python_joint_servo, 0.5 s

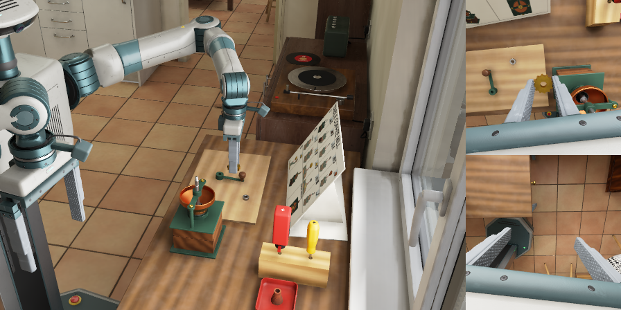R joints -16 129 34 115 -51 85 -139, 448 -357 461, 0 0 -100, 0 -100 0, 128. L joints 101 59 -102 118 -86 85 72, 526 320 216, 0 0 -100, 24 -97 0, 36. Torso joints 707. Base. Camera 987 -892 1080, -30 79 -54, 93 36 1
right.servo_j([-0.277, 2.253, 0.601, 2.015, -0.884, 1.486, -2.423])
right.gripper.move(0.128)
left.servo_j([1.767, 1.022, -1.784, 2.052, -1.505, 1.478, 1.257])
left.gripper.move(0.036)
torso.move(0.707)
base.move(0.000, 0.000, 0.000)

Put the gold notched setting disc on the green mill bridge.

right.servo_j([-0.282, 2.250, 0.598, 2.023, -0.890, 1.477, -2.419])
left.servo_j([1.851, 0.878, -1.709, 2.261, -1.379, 1.517, 1.545])
left.gripper.move(0.026)
torso.move(0.711)
